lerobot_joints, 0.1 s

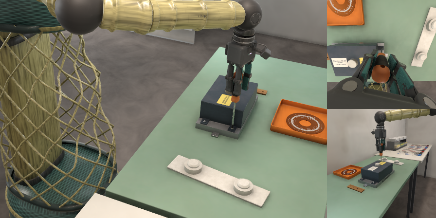R joints 86 37 84 88 -93 -81 -111, 831 -152 1012, 0 0 -100, -30 -95 0, 31. Torso joints 805. Camera 1088 -1362 1701, -32 78 -54, 92 40 3
{"j1.pos": 85.8, "j2.pos": 36.5, "j3.pos": 84.1, "j4.pos": 88.0, "j5.pos": -93.3, "j6.pos": -81.3, "j7.pos": -110.6, "grip.pos": 27, "t1.pos": 805.3}

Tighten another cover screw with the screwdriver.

{"j1.pos": 85.7, "j2.pos": 36.5, "j3.pos": 83.7, "j4.pos": 87.7, "j5.pos": -93.2, "j6.pos": -80.9, "j7.pos": -113.2, "grip.pos": 19, "t1.pos": 805.4}
